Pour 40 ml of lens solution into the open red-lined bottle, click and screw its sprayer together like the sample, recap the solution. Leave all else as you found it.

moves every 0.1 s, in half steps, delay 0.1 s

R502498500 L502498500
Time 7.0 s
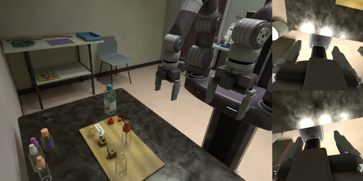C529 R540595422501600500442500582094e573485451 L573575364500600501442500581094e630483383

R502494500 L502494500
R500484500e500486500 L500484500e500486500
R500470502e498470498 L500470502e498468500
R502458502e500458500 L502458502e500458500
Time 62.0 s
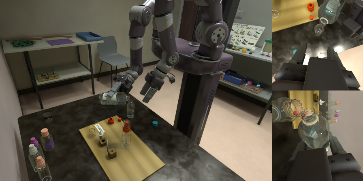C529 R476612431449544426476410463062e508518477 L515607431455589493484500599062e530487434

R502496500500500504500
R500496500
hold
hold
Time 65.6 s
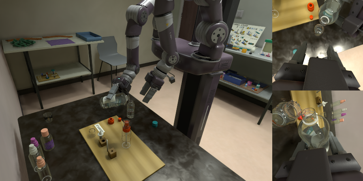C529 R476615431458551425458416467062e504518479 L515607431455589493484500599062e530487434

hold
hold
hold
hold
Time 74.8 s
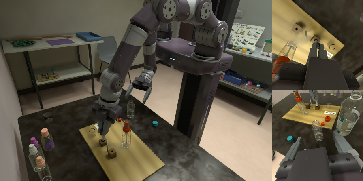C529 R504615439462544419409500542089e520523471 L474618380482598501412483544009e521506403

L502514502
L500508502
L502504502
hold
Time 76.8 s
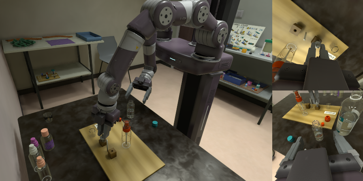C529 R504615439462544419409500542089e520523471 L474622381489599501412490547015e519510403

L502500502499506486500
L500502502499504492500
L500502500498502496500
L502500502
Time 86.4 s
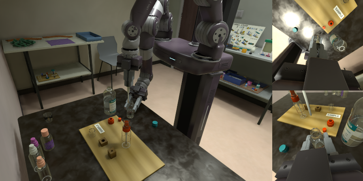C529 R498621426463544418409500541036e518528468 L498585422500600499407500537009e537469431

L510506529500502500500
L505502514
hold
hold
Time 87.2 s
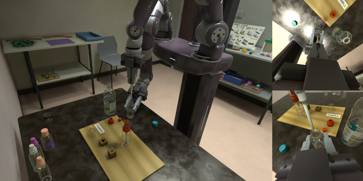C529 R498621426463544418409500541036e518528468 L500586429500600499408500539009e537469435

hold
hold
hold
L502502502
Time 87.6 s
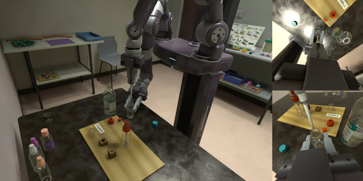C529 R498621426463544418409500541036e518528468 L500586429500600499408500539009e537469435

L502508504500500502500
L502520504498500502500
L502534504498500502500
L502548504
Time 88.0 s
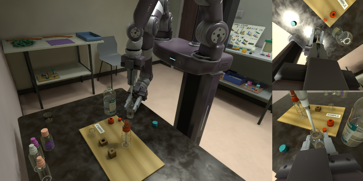C529 R498621426463544418409500541036e518528468 L500588429499600499408500539009e536470435

L500558502
L500562502
L502562502
L502552502
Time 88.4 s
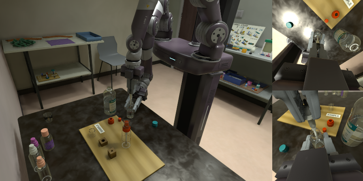C529 R498621426463544418409500541036e518528468 L500601430499600498408500539009e528479434

L502540502
L502524502
L500510502
hold
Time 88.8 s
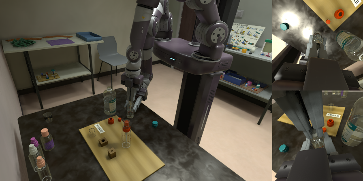C529 R498621426463544418409500541036e518528468 L500610430499600498408500539009e523486434

hold
hold
hold
hold
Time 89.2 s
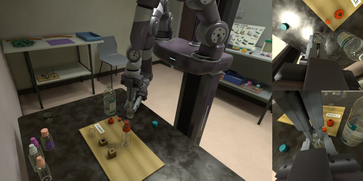C529 R498621426463544418409500541036e517528468 L500610430499600498408499539009e523486434

hold
hold
hold
hold
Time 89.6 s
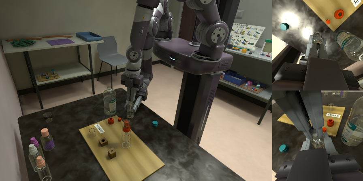C529 R498621426463544418409500541036e517528468 L500610430499600498408499539009e523486434

hold
hold
hold
hold
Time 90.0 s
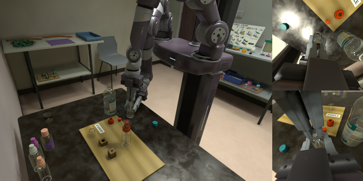C529 R498621426463543418409500541036e517528468 L500610430499600498408499539009e523486434

hold
hold
L502504502500500500532
L502500502
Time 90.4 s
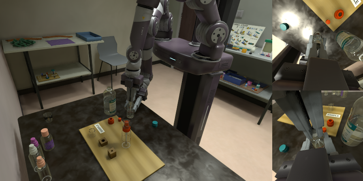C529 R498621426463543418409500541036e518528468 L500610430499600498408499539009e523486434

L502498502
L502492502
L502486500
L500480498500498500500
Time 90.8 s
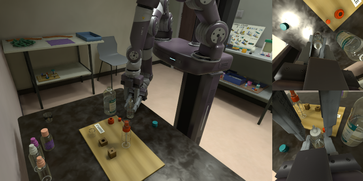C529 R498621426463544418409500541036e518528468 L500610430499600498408499539041e524486434

L499478488500490500500
L498482474500478500500
L495492460500464500500
L489506453502450500500
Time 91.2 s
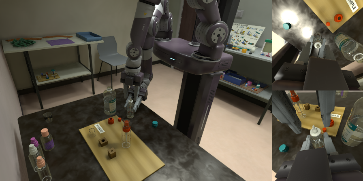C529 R498621426463544418409500541036e518528468 L500606427499600498405499531041e526483432

L483518453502438500500
L479524458500432500500
L474526466500428502500
L472526474500428502500
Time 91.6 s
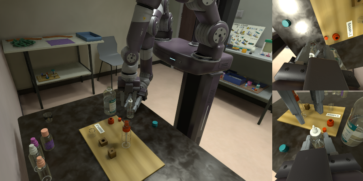C529 R498621426463544418409500541036e518528468 L496609417500600499401500487041e523488425

L469522484500430502500
L469520490502430502500
L468518496502428500500
L466518500500430500500
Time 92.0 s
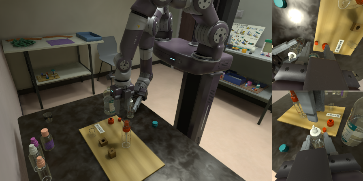C529 R498621426463544418409500541036e518528468 L489615412500600500422500437041e520495422

L464518503500430502500
L465516508500432502500
L469514508500442502500
L477514506500452500500
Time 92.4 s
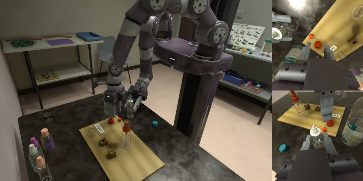C529 R498621426463544418409500541036e518528468 L481619412500600500465500406041e516501422

L486512503500468500500
L492508501500484502500
L498504502500494502500
hold
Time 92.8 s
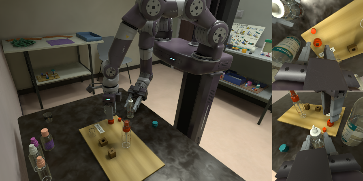C529 R498621426463544418409500541036e518528468 L478622413500600500491500400041e514505423

hold
hold
L500506502
L500514502
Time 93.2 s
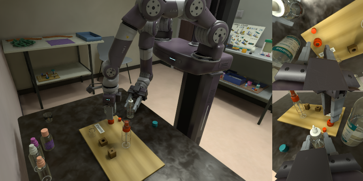C529 R498621426463544418409500541036e518528468 L478622413500600500491500400041e514505423

L498526502
L498534502
L498528502
L500518500
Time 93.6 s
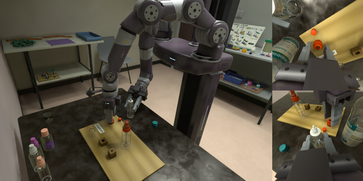C529 R498621426463544418409500541036e518528468 L477628413500600500491500400041e512511423

L500508500
hold
hold
L502498502500500500460
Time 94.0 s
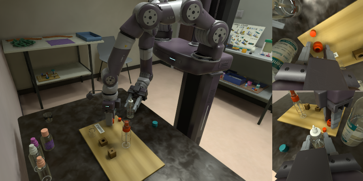C529 R498621426463544418409500541036e518528468 L477631413500600500491500400041e512513422

hold
hold
L500498500
hold
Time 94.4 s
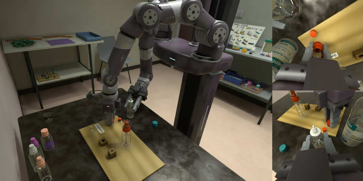C529 R498621426463544418409500541036e518528468 L477631414500600500491500400028e512513422

hold
hold
hold
L502496502
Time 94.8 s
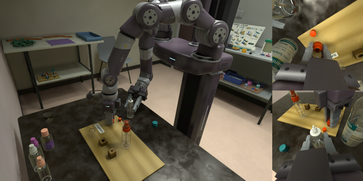C529 R498621426463544418409500541036e518528468 L477631413500600500491500400028e512513422

L502490502
L502480500
L502462500
L504444502500502500500
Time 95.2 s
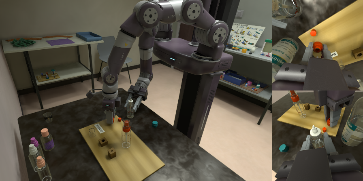C529 R498621426463544418409500541036e518528468 L477629413500600500491500400028e512511422

L511428509500506500500
L519418515500508500500
L534420524500512498500
L548428533500518498500
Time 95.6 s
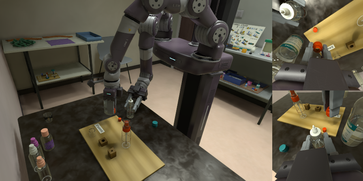C529 R498621426463544418409500541036e518528468 L479614415499600500487500401028e517497424

L561446542500522498500
L569466547500522498500
L565486547502522498500
L555498540502518498500
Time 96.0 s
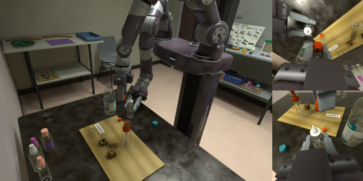C529 R498621426463544418409500541036e518528468 L491602423499600500473499404028e525483430

L538504527500512498500
L523506516500508498500
hold
hold
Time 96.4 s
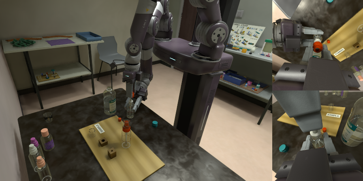C529 R498621426463544418409500541036e518528468 L500602429500600500463500407028e528481433

hold
L498502500
L496508500500500502500
L498514500
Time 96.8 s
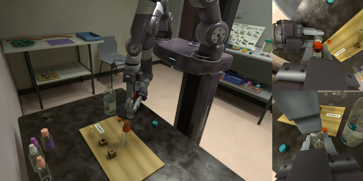C529 R498621426463544418409500541036e518528468 L500603429500600500463500407028e527481433

L500520500
L500518502
L502514502
L500512502
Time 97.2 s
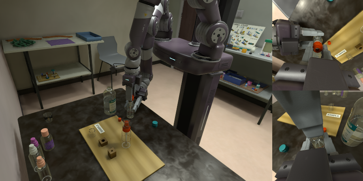C529 R498621426463544418409500541036e518528468 L500607429499600500463500407028e525484433

L500510500
L502512500
L502512502
hold
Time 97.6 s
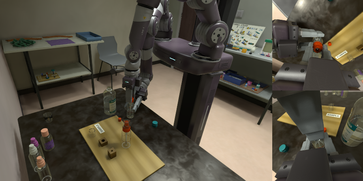C529 R498621426463544418409500541036e518528468 L499609429499600501463500407028e524486432

hold
hold
hold
L504502500
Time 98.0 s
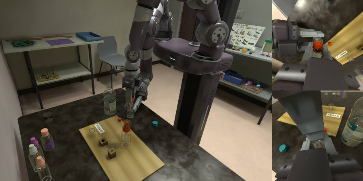C529 R498621426463544418409500541036e518528468 L499609429499600500463500407028e524486432

L506494500
L506490500
hold
L500498502
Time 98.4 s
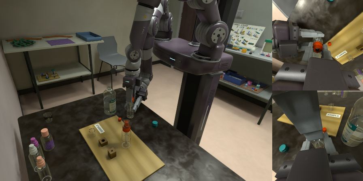C529 R498621426463544418409500541036e518528468 L500608429499600500463500407028e525485432

L500502502
L500506500
L502508500
L502510502
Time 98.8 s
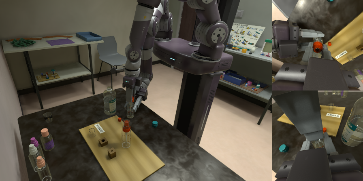C529 R498621426463544418409500541036e518528468 L500609429499600500463500407028e524486432

L502512502
L502508502
hold
hold
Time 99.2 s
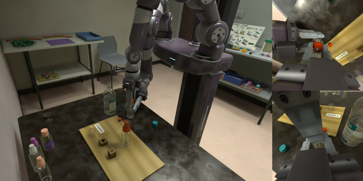C529 R498621426463544418409500541036e518528468 L500611429499600500463500407028e523487432

hold
hold
L502504500500522500500
L502504500500550500500
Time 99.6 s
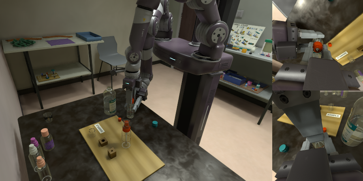C529 R498621426463544418409500541036e518528468 L500611429499600500463500407028e523487432

L502504500498576500500
L502504500498596500500
L502504500498606500500
L500504500498608500500
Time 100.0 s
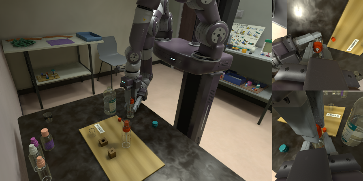C529 R498621426463544418409500541036e518528468 L500611429499600501420500440028e524488432

L500504500498608500500
L500504500500610502500
L500504500500608502500
L498504500498610502500
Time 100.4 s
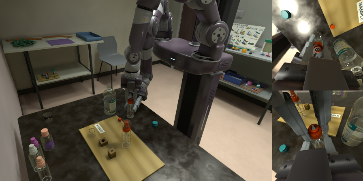C529 R498621426463544418409500541036e518528468 L500611429500600501401500516028e524488432

L498504500498610502500
L498504500498608502500
L498504500500608502500
L498504502500608502500
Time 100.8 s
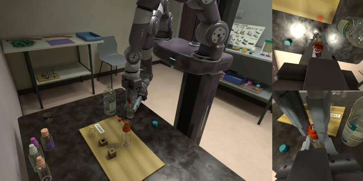C529 R498621426463544418409500541036e518528468 L500611429501600501445500584028e524488432

L498504502498608502500
L498504502498610502500
L498504502500608502500
L498504504500610502500
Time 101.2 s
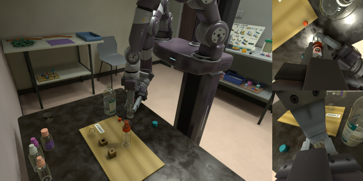C529 R498621426463544418409500541036e518528468 L500611429501600500524500597028e524488432

L498504504500608502500
L498504504500608502500
L498504504500608502500
L500504504500610502500
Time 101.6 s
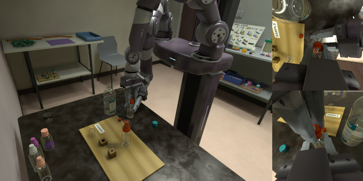C529 R498621426463544418409500542036e518528468 L500611429501600499587500549028e524488433

L500504504500610500500
L500504504500608500500
L500504504500608502500
L502504504500608502500
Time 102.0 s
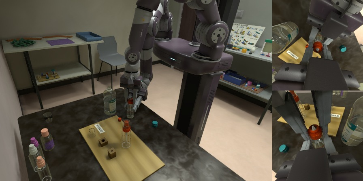C529 R498621426463543418409500542036e518528468 L500611429500600499595499469028e523488433

L502504504500610500500
L502504504500602500500
L502504504500562500500
L502504502500522500500
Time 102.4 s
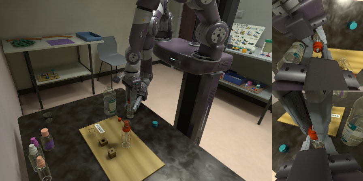C529 R498621426463543418409500541036e518528468 L500611429500600499544499410028e523488433

hold
hold
L502504502500502502513
hold
